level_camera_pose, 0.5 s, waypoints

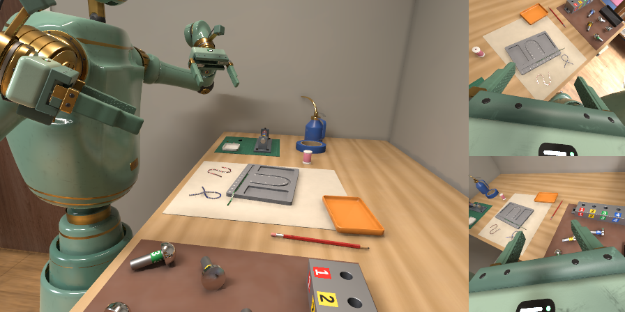R -140 69 392, 82 45 35, 39 1 -92, 86. L -46 48 904, 36 68 -64, -86 -3 -51, 110. Camera 309, 1 29 96, 100 -2 0
R465517348582545535539501408086 L488512476536568436414497449110

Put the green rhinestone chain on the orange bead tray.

R481535378553572544564500423043
